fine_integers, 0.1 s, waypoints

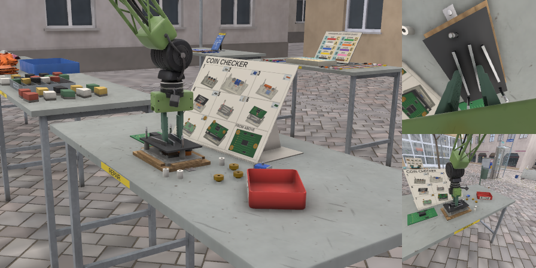R 877 84 906, 0 0 -100, -99 15 0, 32. Base. Camera 264 -1069 1245, 51 83 -24, 85 -52 0
87697,8369,90596,20515,-23761,-1,3174,0,0,0

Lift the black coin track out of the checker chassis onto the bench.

87694,8367,90796,20520,-23765,5,1977,2,36,1
